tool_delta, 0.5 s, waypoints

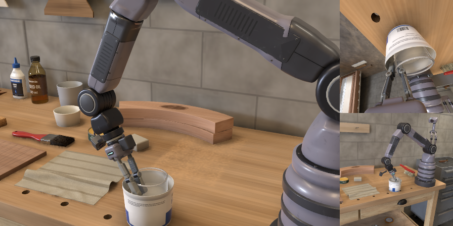R -66 420 709, 42 86 -28, 56 0 83, 5. Camera 512, 0 34 94, 100 0 0

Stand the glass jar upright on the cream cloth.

R440493419508511456495
